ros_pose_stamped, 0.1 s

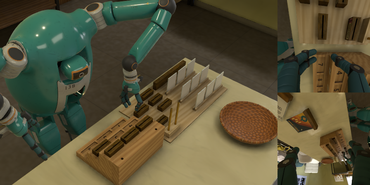R 379 -391 1093, 22 42 -88, -89 45 -1, 126, tips 0 -75 146, 12 74 147, -12 74 147. L 336 163 853, 11 -1 -99, 99 -1 11, 37, tips 0 27 146, 12 -27 147, -12 -27 147. Base. Camera 1138 -867 2025, -46 62 -64, 77 63 5
right_pose: {position: {x: 0.3793, y: -0.3909, z: 1.0933}, orientation: {x: -0.510, y: 0.824, z: 0.126, w: 0.212}}
right_gripper: {position: 0.1261}
right_thumb: {thumb_x: 0.0000, thumb_y: -0.0749, thumb_z: 0.1456}
right_index: {index_x: 0.0115, index_y: 0.0737, index_z: 0.1467}
right_middle: {middle_x: -0.0115, middle_y: 0.0737, middle_z: 0.1467}
left_pose: {position: {x: 0.3359, y: 0.1628, z: 0.8532}, orientation: {x: 0.709, y: 0.703, z: 0.036, w: 0.040}}
left_gripper: {position: 0.0367}
left_thumb: {thumb_x: 0.0000, thumb_y: 0.0273, thumb_z: 0.1456}
left_index: {index_x: 0.0115, index_y: -0.0266, index_z: 0.1466}
left_middle: {middle_x: -0.0115, middle_y: -0.0265, middle_z: 0.1467}
base: {forward: 0.0000, left: 0.0000, turn_left: 0.000}

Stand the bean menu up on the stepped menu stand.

right_pose: {position: {x: 0.3791, y: -0.3907, z: 1.0941}, orientation: {x: -0.511, y: 0.824, z: 0.125, w: 0.212}}
right_index: {index_x: 0.0115, index_y: 0.0736, index_z: 0.1468}
right_middle: {middle_x: -0.0115, middle_y: 0.0736, middle_z: 0.1468}
left_pose: {position: {x: 0.3279, y: 0.2147, z: 0.8429}, orientation: {x: 0.710, y: 0.703, z: 0.030, w: 0.029}}
left_gripper: {position: 0.0370}
left_thumb: {thumb_x: 0.0000, thumb_y: 0.0274, thumb_z: 0.1456}
left_index: {index_x: 0.0115, index_y: -0.0267, index_z: 0.1466}
left_middle: {middle_x: -0.0115, middle_y: -0.0267, middle_z: 0.1467}
